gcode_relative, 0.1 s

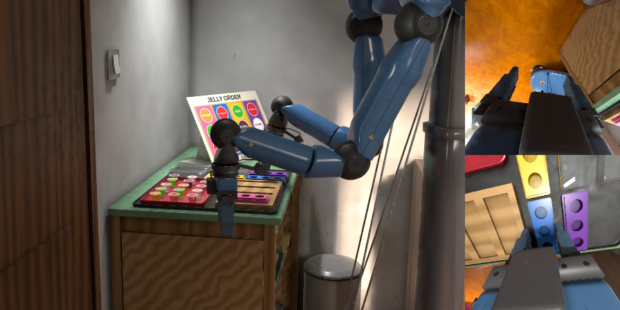R 352 -396 57, 23 -7 -97, -27 -96 0, 54. L 545 224 57, 0 0 -100, 0 -100 0, 94. Base. Camera 680 1712 524, -10 -98 -19, -99 10 1

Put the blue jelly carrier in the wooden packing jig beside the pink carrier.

T1 G91 G1 X0.0 Y-0.9 Z-5.8 A0.0 B0.0 C0.0 S48.9
